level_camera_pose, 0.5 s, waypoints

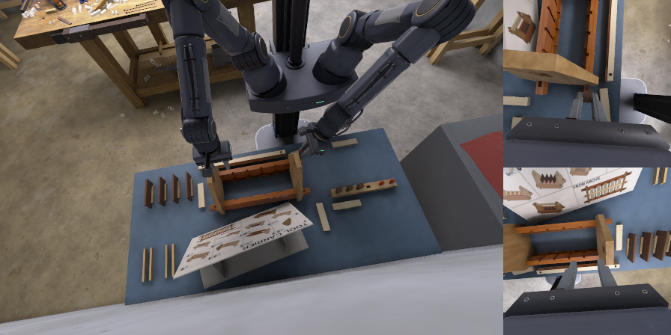R -181 702 331, 1 100 -1, -99 1 -14, 38. L 117 813 431, -39 92 -5, -14 0 99, 16. Base. Camera 947, -9 90 42, 99 10 0
R455676333501600499401501486038 L529703358461592495486500599016 B500500500

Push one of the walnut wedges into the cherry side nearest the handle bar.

R447676331500600500401500486038 L526709358460592494486500599000
